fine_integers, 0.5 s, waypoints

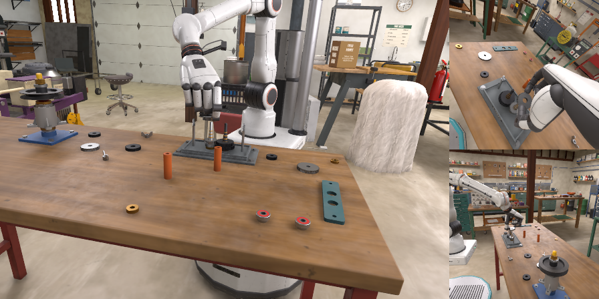R 515 13 108, -8 9 -99, 72 70 1, 21, tips 24 37 155, 24 96 156, 9 64 89, -15 61 80, -31 60 72. Base. Camera 1264 429 334, -84 -41 -35, -46 89 5
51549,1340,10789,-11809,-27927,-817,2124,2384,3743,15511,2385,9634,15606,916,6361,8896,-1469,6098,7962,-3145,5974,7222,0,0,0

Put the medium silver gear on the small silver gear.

51177,1338,10078,-11534,-27825,-523,602,2578,5401,14910,2579,8194,14965,918,6298,8941,-1464,6089,7955,-3085,5967,7214,7,-14,0
